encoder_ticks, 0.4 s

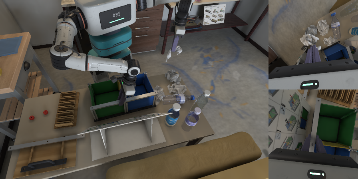R joints 93 28 -106 91 -90 93 -9, 461 -195 900, -10 -29 -95, -95 32 0, 21. L joints 103 58 -88 115 -78 98 -72, 398 251 1038, 0 -1 -100, 76 -65 0, 2. Torso joints 383. Base. Camera 892 -409 1616, -50 36 -79, 58 82 1
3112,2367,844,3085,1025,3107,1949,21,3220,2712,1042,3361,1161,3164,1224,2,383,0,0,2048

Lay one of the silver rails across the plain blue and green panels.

3106,2366,843,3082,1022,3102,1949,38,3220,2711,1042,3360,1161,3164,1224,0,383,0,0,2048
